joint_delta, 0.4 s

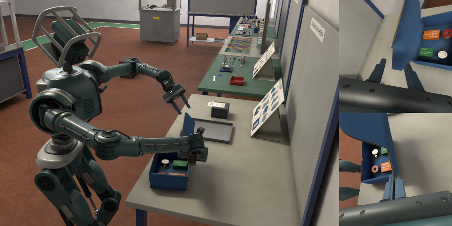R joints 85 34 -90 55 129 -77 -74, 588 -166 198, -7 65 -76, 100 1 -8, 2. L joints 84 62 -82 114 76 -46 -42, 534 172 275, 59 -49 -65, -76 -5 -65, 45. Torso joints 427. Base. Camera 606 -1228 903, -9 90 -42, 99 11 1

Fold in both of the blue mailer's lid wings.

R501499500500500499501498 L504434522318749384343500 B500500500
